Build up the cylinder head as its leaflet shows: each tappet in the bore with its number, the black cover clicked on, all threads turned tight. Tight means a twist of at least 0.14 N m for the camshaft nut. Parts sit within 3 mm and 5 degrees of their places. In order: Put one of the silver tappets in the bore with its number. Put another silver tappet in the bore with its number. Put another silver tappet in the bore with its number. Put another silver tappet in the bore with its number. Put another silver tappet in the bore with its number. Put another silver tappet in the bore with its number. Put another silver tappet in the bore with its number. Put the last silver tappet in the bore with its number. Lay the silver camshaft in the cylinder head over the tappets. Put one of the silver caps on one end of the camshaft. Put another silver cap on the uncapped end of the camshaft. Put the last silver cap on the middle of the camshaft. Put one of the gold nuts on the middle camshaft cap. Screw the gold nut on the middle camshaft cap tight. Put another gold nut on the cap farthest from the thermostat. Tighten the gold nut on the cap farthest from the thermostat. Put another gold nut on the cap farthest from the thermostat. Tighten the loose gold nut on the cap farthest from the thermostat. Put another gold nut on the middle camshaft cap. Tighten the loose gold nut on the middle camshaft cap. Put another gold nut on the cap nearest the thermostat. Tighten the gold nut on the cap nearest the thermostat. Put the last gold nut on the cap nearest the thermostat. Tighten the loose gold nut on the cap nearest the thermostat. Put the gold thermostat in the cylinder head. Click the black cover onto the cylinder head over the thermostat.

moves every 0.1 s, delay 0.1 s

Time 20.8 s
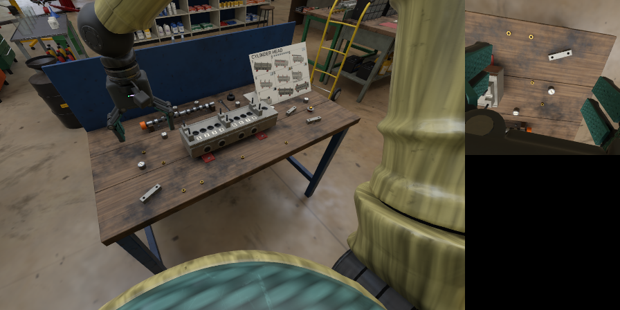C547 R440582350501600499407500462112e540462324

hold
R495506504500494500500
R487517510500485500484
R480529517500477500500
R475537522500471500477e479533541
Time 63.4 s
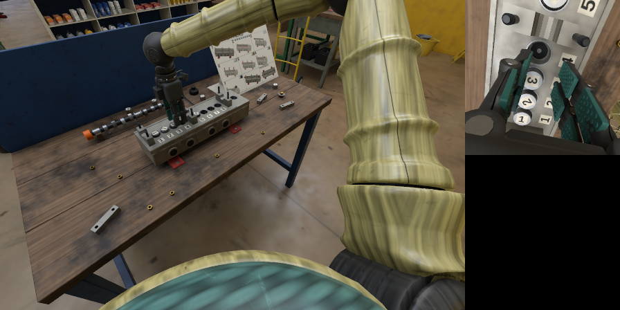C547 R445606397501600500565500424036e554507367

R489500493500498501500
R491499496
R492498497500499500500
R494500498
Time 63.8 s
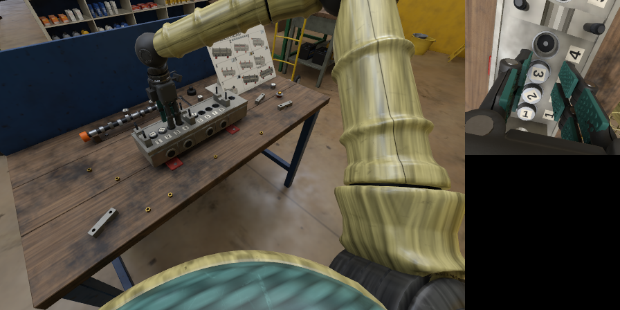C547 R440605395500600500567500426036e551507367

hold
hold
hold
hold
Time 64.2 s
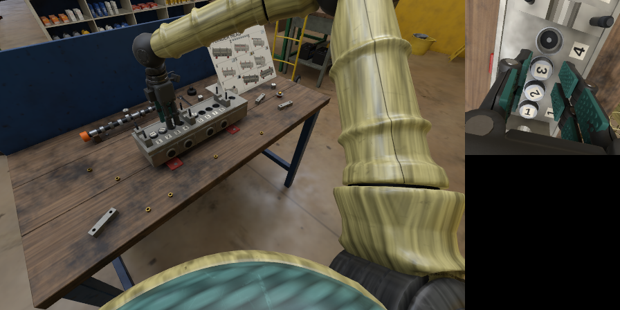C547 R439605395500600500567500426036e550507367

R500486501
R501472504
R502461512500499500500e506491494
R504461523500498500500e505496497
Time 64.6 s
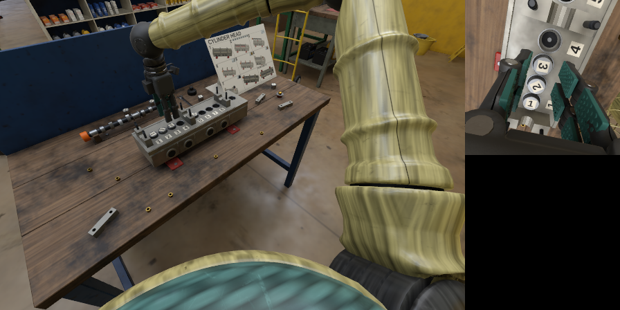C547 R440597396500600500567500426036e551505366

R506473540500496500500e502504502
R509489552500495499504e497513508
R509504558500495499500e493521513
R509515558500495500506
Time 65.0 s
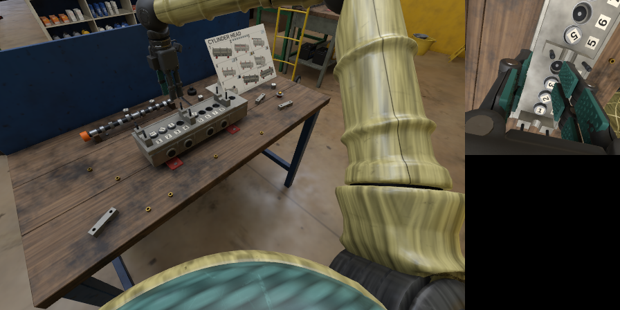C547 R443587415500600500572500430040e552506367

R509521557501495500500
R509522556501495500503
R509522556501495500500e485530514
R509522556501495500500e482533514
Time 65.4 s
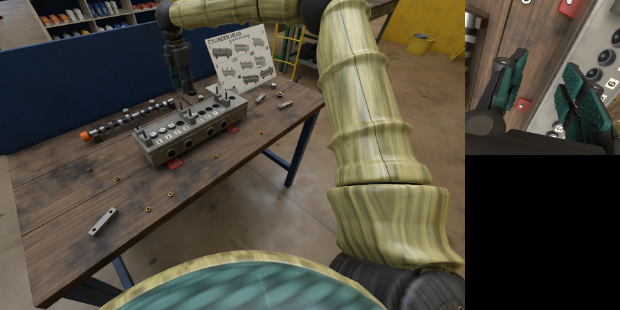C547 R447597443500600499577499437046e545521374

R509523556501496500500e478532511
R509524556502496500500e473534511
R509526554502495499500e469538510
R508529551502495499500
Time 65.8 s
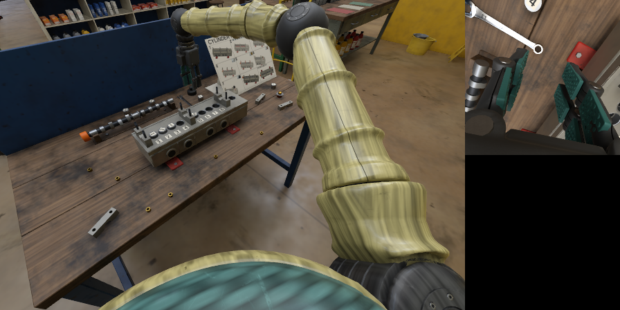C547 R452607467500600499582499442046e533536379

R506532543501496500500
R504533533501497500500
R503531520
R500526508502499499500
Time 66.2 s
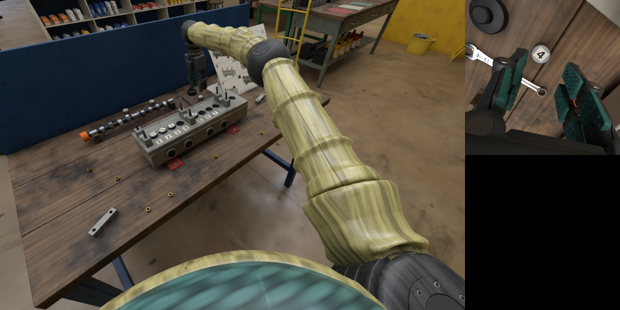C547 R454619481499600498584499446046e521550380

R500515502
hold
hold
hold
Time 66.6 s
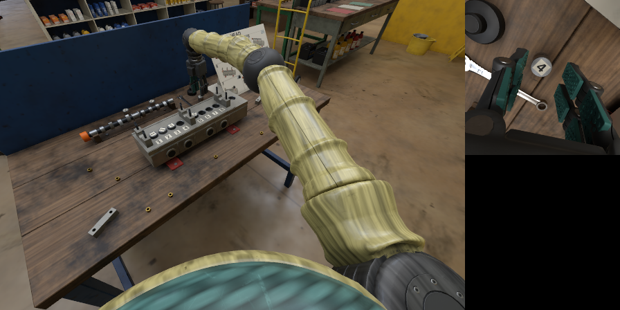C547 R454625482500600500584500446046e518555381

hold
hold
R500500500
R500501500
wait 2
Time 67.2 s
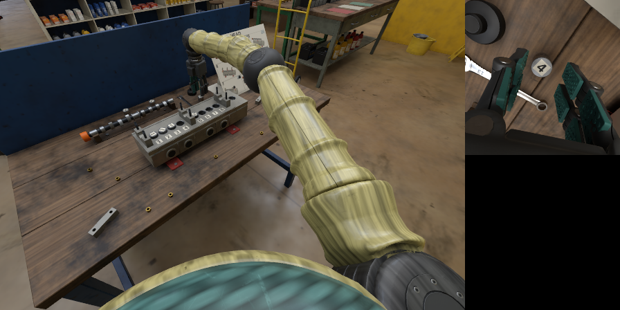C547 R454625482500600500584500446046e518555381

hold
R499507498
R497515497
R497517498
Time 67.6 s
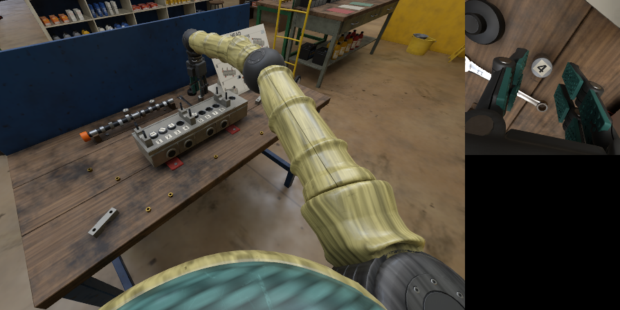C547 R454626482500600500584500446046e518556381

R498514499
R500507499
R500502499
hold
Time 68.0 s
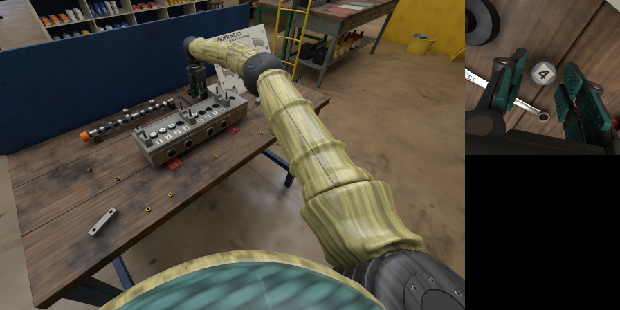C547 R453632481500600500584500446046e518558381

R499500500500500500477
hold
hold
R500499499
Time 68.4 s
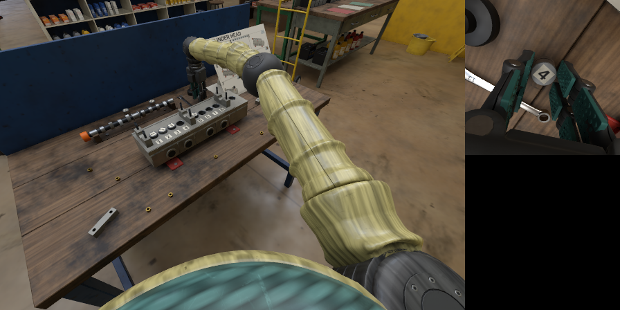C547 R453632481500600500584500446029e518558381

hold
R500499500500500500493
R500499500500500500504
hold
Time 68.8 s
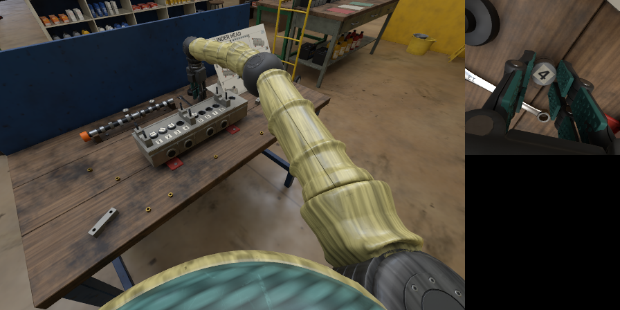C547 R453632481500600500584500446029e518558381

hold
hold
hold
R500490499
R500479497
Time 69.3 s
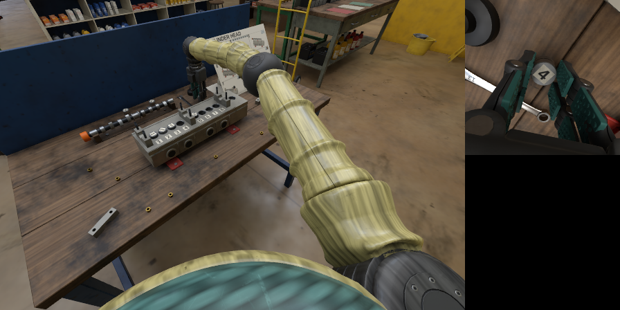C547 R453632481500600500584500446029e518557381

R499468489500501501500e518477500
R497464479500502501500e527468500
R497461466500503500500e535458497
R495462454500504500500
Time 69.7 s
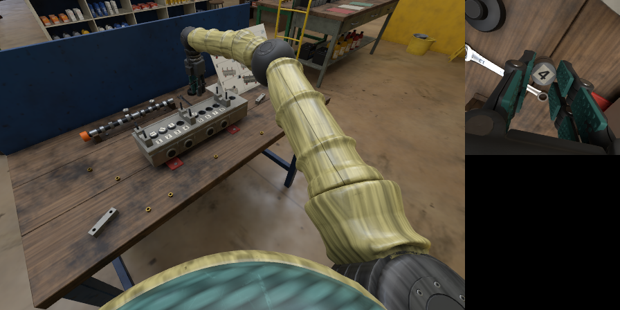C547 R453620477500600501584501445029e525548381

R494464448499505500500
R494467446498505500500
R494470445498505500500e529465488
R494470444499505500500e527468488
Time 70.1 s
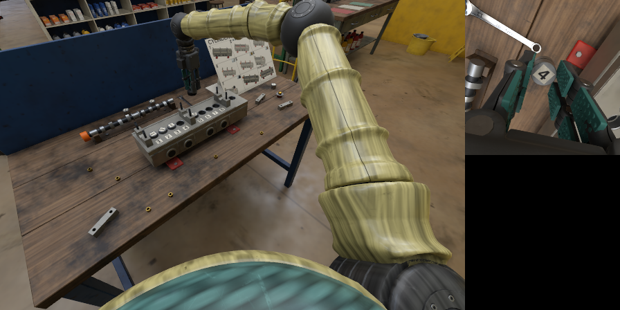C547 R451605456500600501580501440029e541528377

R495469444499505500500e522469486
R494470444498505500500e518470485
R493472444498506500500e516472485
R493476442499506500500e514473485
